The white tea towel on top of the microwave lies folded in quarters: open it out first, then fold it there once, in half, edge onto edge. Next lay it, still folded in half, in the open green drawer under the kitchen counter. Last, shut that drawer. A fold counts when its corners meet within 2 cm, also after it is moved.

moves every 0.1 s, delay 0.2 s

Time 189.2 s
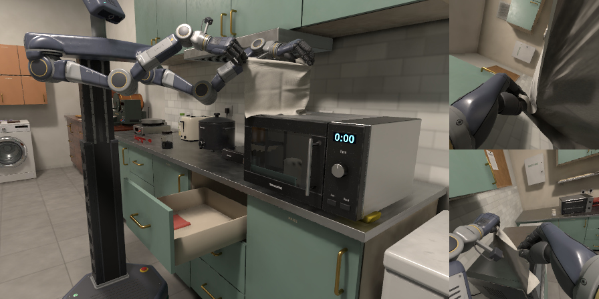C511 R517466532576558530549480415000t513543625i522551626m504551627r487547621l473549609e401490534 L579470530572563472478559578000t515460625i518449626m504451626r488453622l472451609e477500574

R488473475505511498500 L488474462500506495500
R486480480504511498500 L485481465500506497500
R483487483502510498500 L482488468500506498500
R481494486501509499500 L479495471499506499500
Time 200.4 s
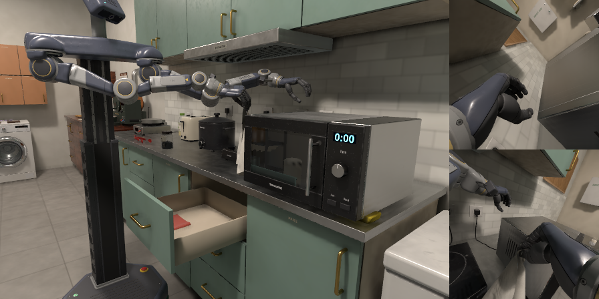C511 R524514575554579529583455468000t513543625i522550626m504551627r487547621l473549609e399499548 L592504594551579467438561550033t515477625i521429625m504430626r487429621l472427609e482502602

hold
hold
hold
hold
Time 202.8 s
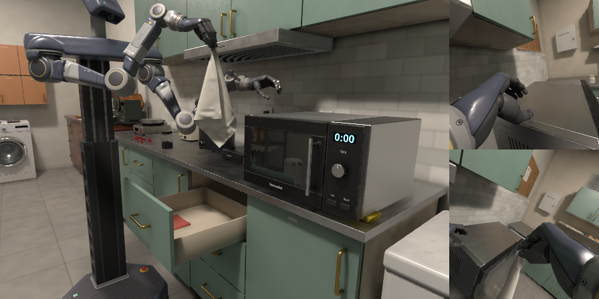C511 R488454531555583495572450452000t513543625i522550626m504551627r487547621l473549609e400491529 L549499565544561434423563506036t515479625i521428625m504428626r487427621l472425609e455533577

R501489462496506501500 L463498476486497505500
R504492461496506501500 L463499476486497505500
R505492461496505500500 L464501476485497505500
R505493462497505500500 L465503475485497505500
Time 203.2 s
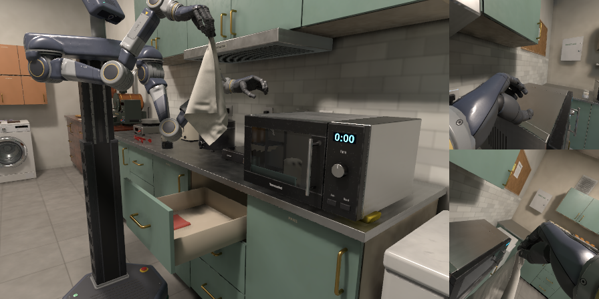C511 R488449514553584485568448449000t513543625i522550626m504551627r487547621l473549609e400485523 L533498553544549424418556489036t515479625i521428625m504428626r487427621l472425609e438541572

R505493462497505500500 L466504474485497506500
R505492462496505500500 L467506474484497506500
R505492462496506500500 L468508474484497506500
R505493465497505500500 L469508474484497506500
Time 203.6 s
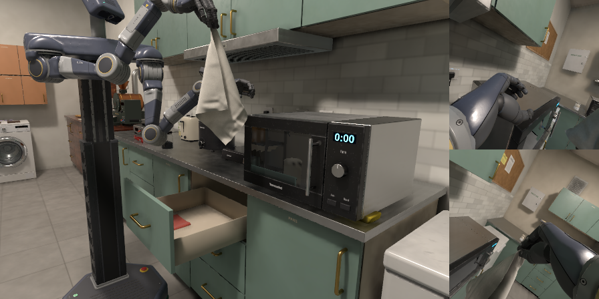C511 R491446496551583477565446447000t513543625i522550626m504551627r487547621l473549609e399479517 L518500542544534417415545473036t515479625i521428625m504428626r487427621l472425609e419548577

R504494470497504500500 L471507475485497505500e480505530
R503495476498504499500 L472507476486498505500
R502496482498503499500 L472507476486498505500
R501497486 L471507475485497505500
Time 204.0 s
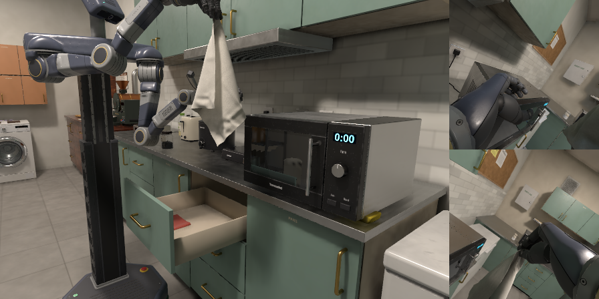C511 R494443481548582470561444445000t513543625i522550626m504551627r487547621l473549609e398472513 L506503531547518413414530460036t515479625i521428625m504428626r487427621l472425609e406552590

R500497485499501500500 L469508473484497506500
R499497487499502500500 L467509472484497506500
R498498493 L466509472484496506500
L470507477486497504500e472492484
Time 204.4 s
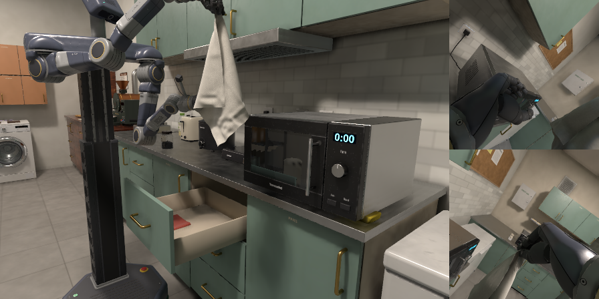C511 R496442474547582467560443444000t513543625i522550626m504551627r487547621l473549609e397468512 L494506519550502413414513451036t515479625i521428625m504428626r487427621l472425609e401552597

L483502488492499502500
hold
hold
hold
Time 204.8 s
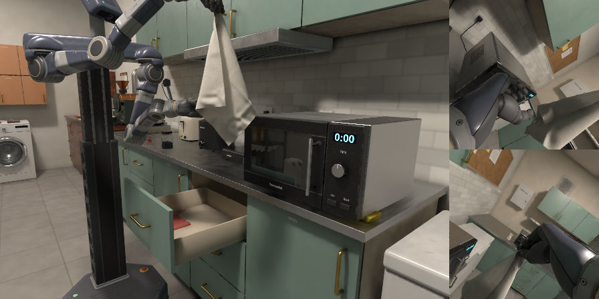C511 R495442472547582466559442444000t513543625i522550626m504551627r487547621l473549609e396466512 L485508511553491416415500447036t515479625i521428625m504428626r487427621l472425609e392550593

hold
hold
R498500501 L498500501
R499500502
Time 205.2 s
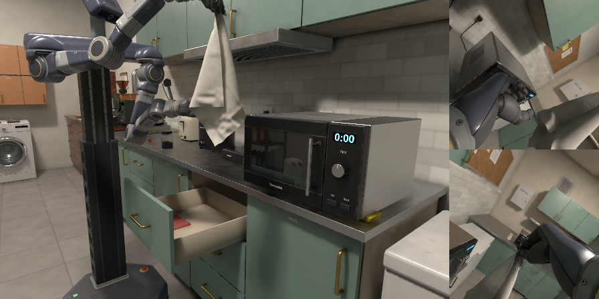C511 R496442472547582466559442444000t513543625i522550626m504551627r487547621l473549609e396467512 L485508511553491416415500447036t515479625i521428625m504428626r487427621l472425609e392550592

L498500502
R499499501
hold
hold
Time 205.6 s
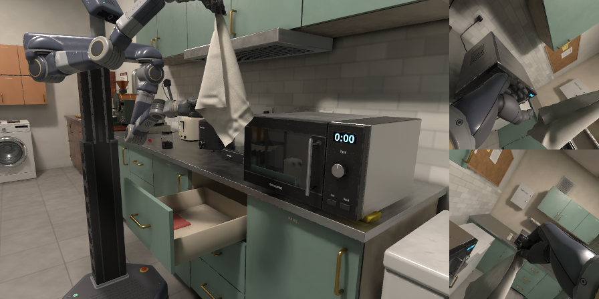C511 R496442473547582466559442444000t513543625i522550626m504551627r487547621l473549609e397466512 L485508512553491416415500447036t515479625i521428625m504428626r487427621l472425609e392550593

hold
hold
hold
hold
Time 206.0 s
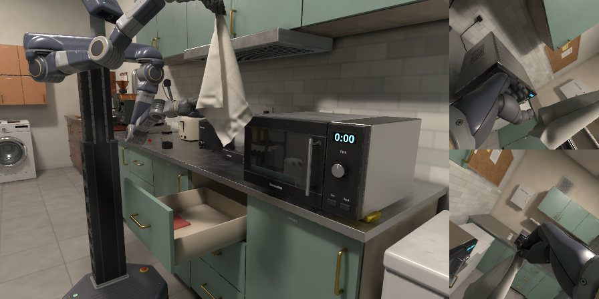C511 R496442473547582466559442444000t513543625i522550626m504551627r487547621l473549609e397466512 L485508512553491416415500447036t515479625i521428625m504428626r487427621l472425609e392550593

hold
hold
hold
hold
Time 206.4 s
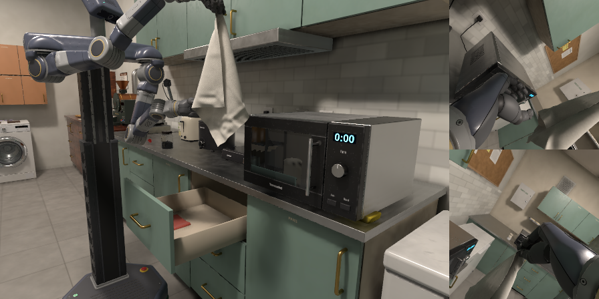C511 R496442473547582466559442444000t513543625i522550626m504551627r487547621l473549609e397466512 L485508512553491416415500447036t515479625i521428625m504428626r487427621l472425609e392550593

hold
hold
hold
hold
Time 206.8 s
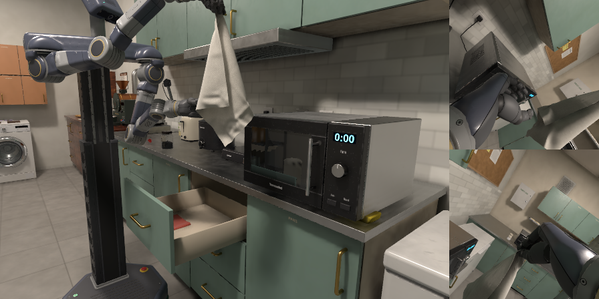C511 R496442473547582466559442444000t513543625i522550626m504551627r487547621l473549609e397466512 L485508512553491416415500447036t515479625i521428625m504428626r487427621l472425609e392550593

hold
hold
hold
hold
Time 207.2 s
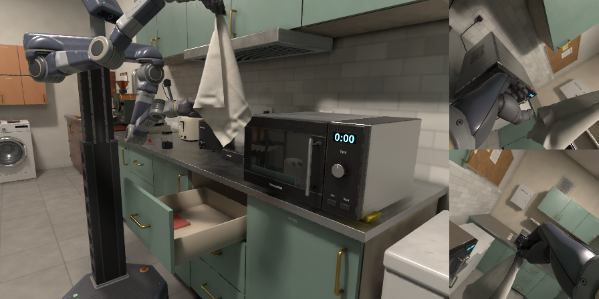C511 R496442473547582466559442444000t513543625i522550626m504551627r487547621l473549609e397466512 L485508512553491416415500447036t515479625i521428625m504428626r487427621l472425609e392550593

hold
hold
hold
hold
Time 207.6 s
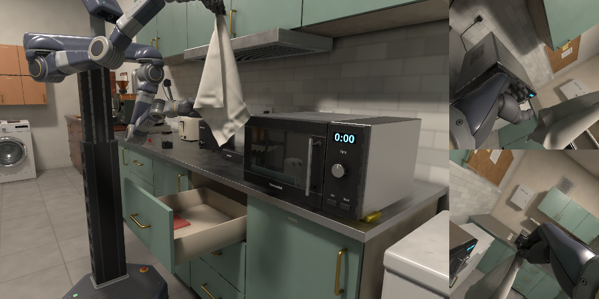C511 R496442473547582466559442444000t513543625i522550626m504551627r487547621l473549609e397466512 L485508512553491416415500447036t515479625i521428625m504428626r487427621l472425609e392550593

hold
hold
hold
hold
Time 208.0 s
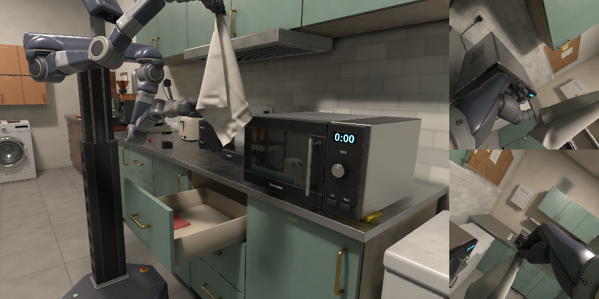C511 R496442473547582466559442444000t513543625i522550626m504551627r487547621l473549609e397466512 L485508512553491416415500447036t515479625i521428625m504428626r487427621l472425609e392550593

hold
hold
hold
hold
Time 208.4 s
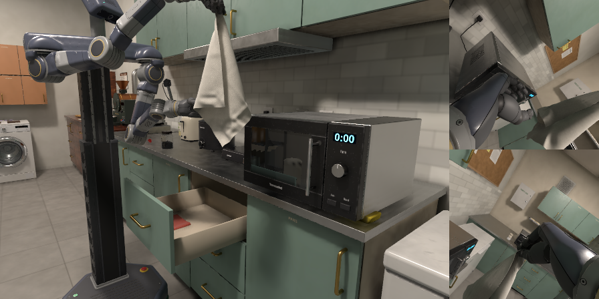C511 R496442473547582466559442444000t513543625i522550626m504551627r487547621l473549609e397466512 L485508512553491416415500447036t515479625i521428625m504428626r487427621l472425609e392550593

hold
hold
L498499499500501500500
L497500496501502500500
L496500493501504500500
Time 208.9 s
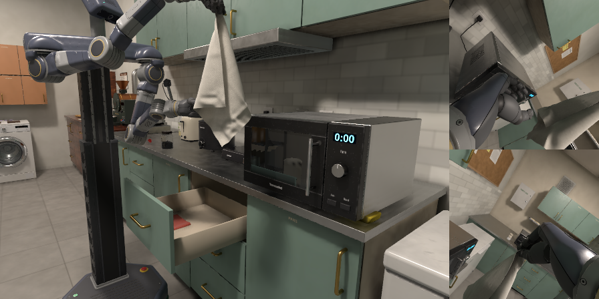C511 R496442473547582466559442444000t513543625i522550626m504551627r487547621l473549609e397466512 L485508512553491416415500447036t515479625i521428625m504428626r487427621l472425609e392550593

L494499490501506500500e504501499
L493499488501507499500e505501499
L491498486502508499500e505501498
L490498484502510499500
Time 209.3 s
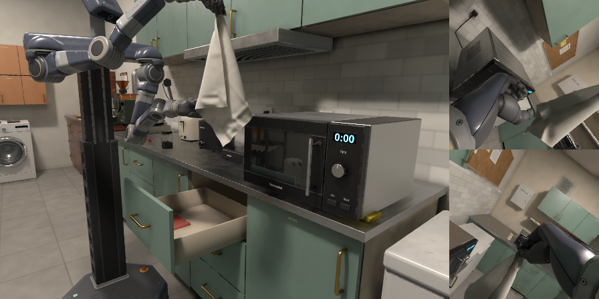C511 R496442473547582466559442444000t513543625i522550626m504551627r487547621l473549609e397466512 L484508508548492413412500452036t515479625i521428625m504428626r487427621l472425609e393550593

L487496482501512498500
L485495481501513497500
L483493481501513495500
L481490482500513494500
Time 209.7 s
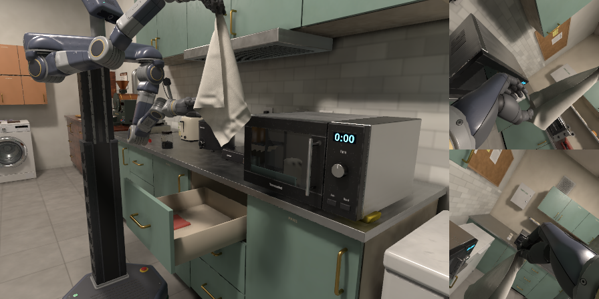C511 R496442473547582466559442444000t513543625i522550626m504551627r487547621l473549609e397466512 L480507500534493406406503466036t515479625i521428625m504428626r487427621l472425609e395551593

L479488484498514494500
L478487486497514493500
L478485489496513491500e508501501
L478483492494512491500e507501501
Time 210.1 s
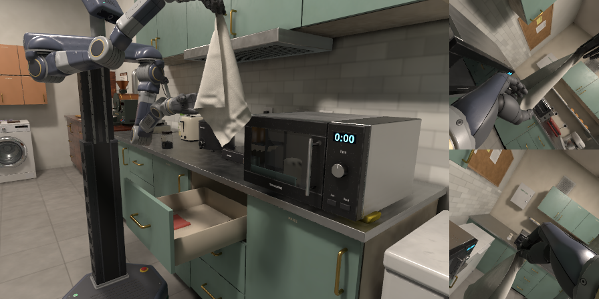C511 R496442473547582466559442444000t513543625i522550626m504551627r487547621l473549609e397466512 L471503492513491401402511486036t515479625i521428625m504428626r487427621l472425609e399551593

L479482496493510491500e509501503
L482482500492508491500e509501504
L485482504491507492500e508501504
L489483508490504493500
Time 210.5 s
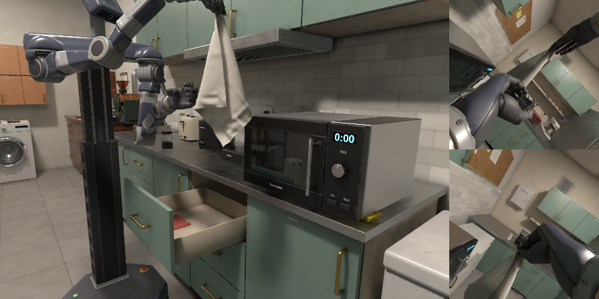C511 R496442473547582466559442444000t513543625i522550626m504551627r487547621l473549609e397466512 L462496488494483402403524502036t515479625i521428625m504428626r487427621l472425609e403552594

L493484511489501494500
L497487513489499496500e507501507
L501490515490497498500e507501507
L507493516491494500500e505501507
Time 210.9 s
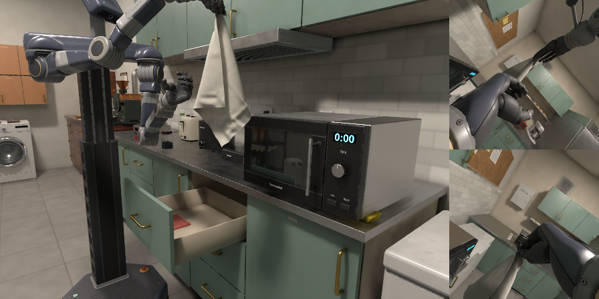C511 R496442473547582466559442444000t513543625i522550626m504551627r487547621l473549609e397466512 L458488491485469406406535503036t515479625i521428625m504428626r487427621l472425609e406552597

L510496517492493502500e504500506
L514501517494491504500e503500507
L517505516495490506500e502500506
L519510515497490508500e502500505
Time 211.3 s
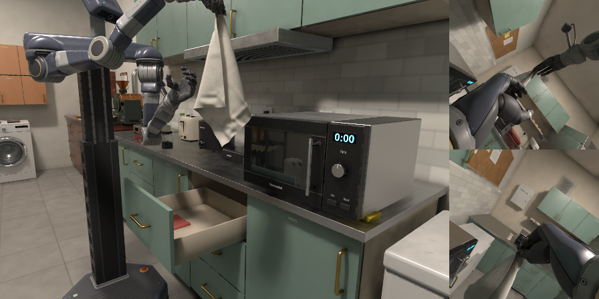C511 R496442473547582466559442444000t513543625i522550626m504551627r487547621l473549609e397466512 L461484498492457410407535491036t515479625i521428625m504428626r487427621l472425609e409553600

L519514513499490509500
L519517512501489509500
L518520511503490510500
L516522510504491510500
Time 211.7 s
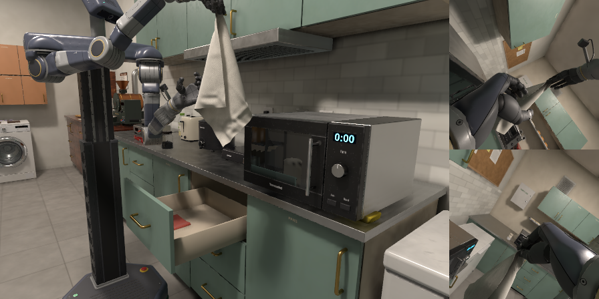C511 R496442473547582466559443444000t513543625i522550626m504551627r487547621l473549609e396466512 L471489505512453413406524475036t515479625i521428625m504428626r487427621l472425609e409553604

L514522508504492510500
L512523507505493510500
L509522506505494509500
L507519505505496508500
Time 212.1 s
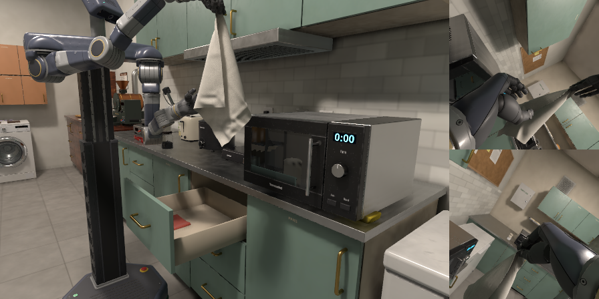C511 R496442473547582466559442444000t513543625i522550626m504551627r487547621l473549609e396466512 L480499509531461413408511462036t515479625i521428625m504428626r487427621l472425609e409553606

L505516504504497506500
L503513503503497505500
L501510502503498504500
L500505501502499502500
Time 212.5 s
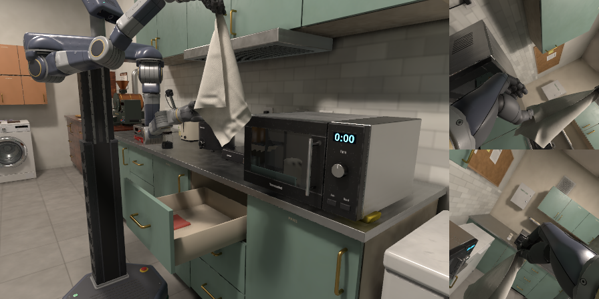C511 R496442473547582466559442444000t513543625i522550626m504551627r487547621l473549609e396466512 L484508511541471413410503457036t515479625i521428625m504428626r487427621l472425609e409553608

L499501501501499501500
hold
hold
L500501488500493500500t500505500i500495500m500495500r500495500l500495500
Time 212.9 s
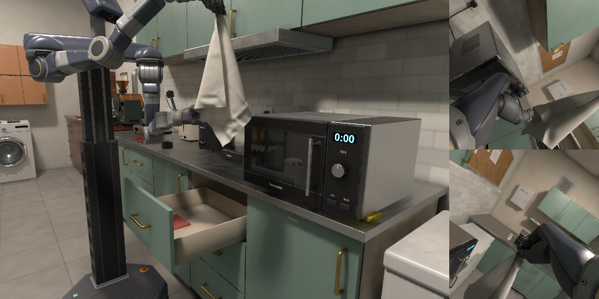C511 R496442473547582466559442444000t513543625i522550626m504551627r487547621l473549609e396466512 L485512512544476414411500454036t515479625i521428625m504428626r487427621l472425609e409553608

L500504476500486500500t500513500i500487500m500487500r500486500l500486500
L499504471500484499500t500513500i500487500m500487500r500487500l501490501
L500504471500485499500l501495500
L503502474499487500500r500497500l500498500
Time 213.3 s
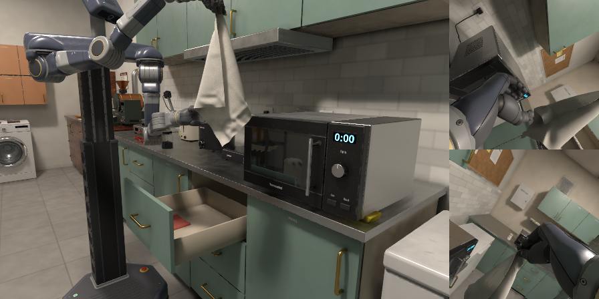C511 R496442473547582466559442444000t513543625i522550626m504551627r487547621l473549609e397466512 L486513507553476419416500445047t515484625i521422625m504422626r487421622l472418609e410553599

L506501478499491500500
L511500482500496500500
L515499484
L517499484
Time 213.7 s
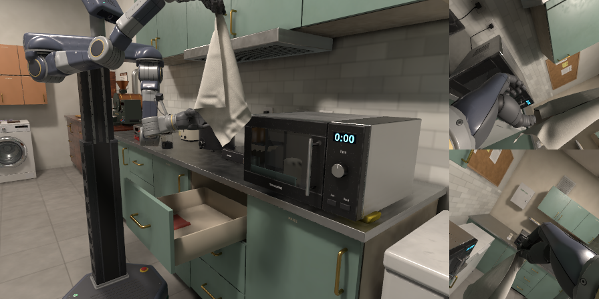C511 R496442472547582466559442444000t513543625i522550626m504551627r487547621l473549609e397466512 L489514495568475431429500430064t514493625i521414625m504414626r487413622l472411609e412550581

L516499484
L511499484
L506499486
L499499488
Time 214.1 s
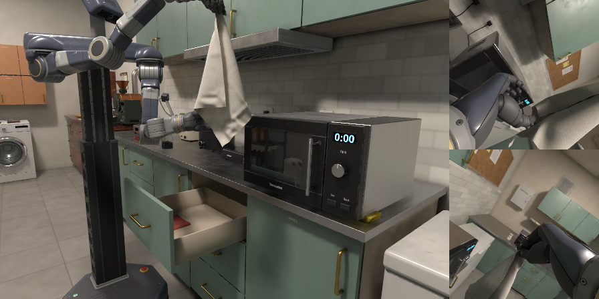C511 R496442473547582466559442444000t513543625i522550626m504551627r487547621l473549609e397466512 L496514488568475431429500429064t514493625i521414625m504414626r487413622l472411609e414546572

L495498491
L493498493
L493498493
L493499492
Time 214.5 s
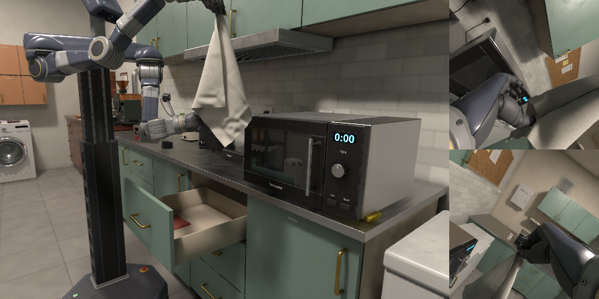C511 R496442473547582466559442444000t513543625i522550626m504551627r487547621l473549609e397466512 L497514482568475431429500429064t514493625i521414625m504414626r487413622l472411609e415544566

L493499493
L495498496
hold
hold
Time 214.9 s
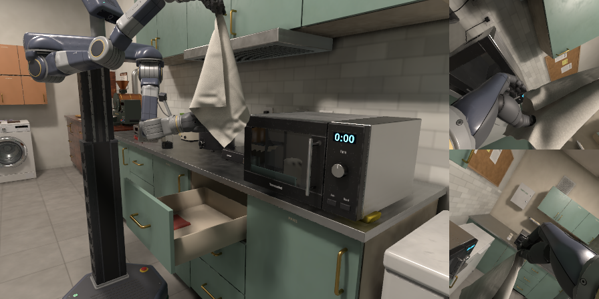C511 R496442473547582466559442444000t513543625i522550626m504551627r487547621l473549609e397466512 L495514478568475431429500430064t514493625i521414625m504414626r487413622l472411609e415542564

hold
hold
hold
L499500501
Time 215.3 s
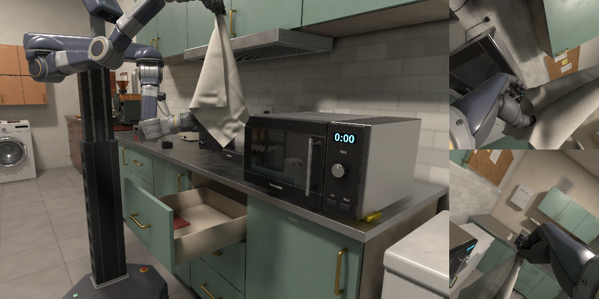C511 R496442473547582466559442444000t513543625i522550626m504551627r487547621l473549609e397466512 L495514478568476431429500430064t514493625i521414625m504414626r487413622l472411609e415542564

hold
hold
L499499501
hold
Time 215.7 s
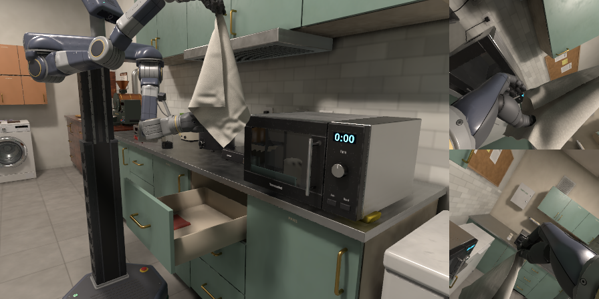C511 R496442473547582466559442444000t513543625i522550626m504551627r487547621l473549609e397466512 L495514478568476431429500430064t514493625i521414625m504414626r487413622l472411609e415542564

hold
hold
hold
L498491500502499501500t501495500i500505500m500505500r500505500l500504500
L498484499503498503500t501490500l500510500
